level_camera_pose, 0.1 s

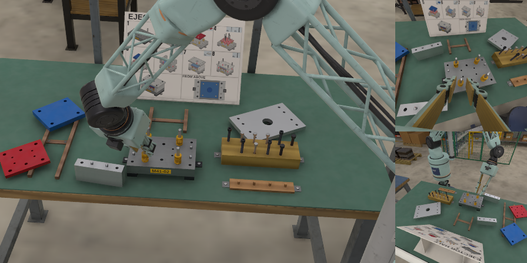R -109 958 1113, 21 82 53, 93 0 -37, 33. Base. Camera 1069, 3 63 78, 100 -5 0
R473740528521582553593500463033 B500500500

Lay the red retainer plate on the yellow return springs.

R473734528521582553593500463033
